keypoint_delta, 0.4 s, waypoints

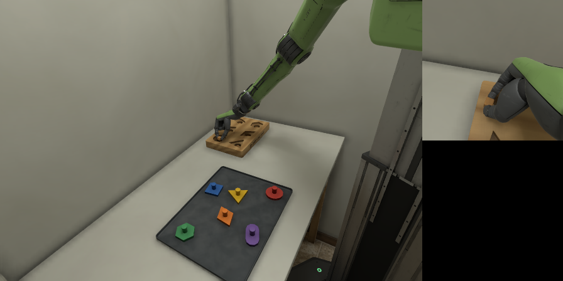R -9 567 961, -29 91 -29, -71 0 70, 6, tips 15 32 124, 16 60 126, 7 45 62, -10 43 56. Base. Camera 632, -5 52 85, 100 9 0

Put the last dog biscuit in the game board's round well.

R502507524486502519499502515t502511497i501489497m500500500r500500500 B500500500
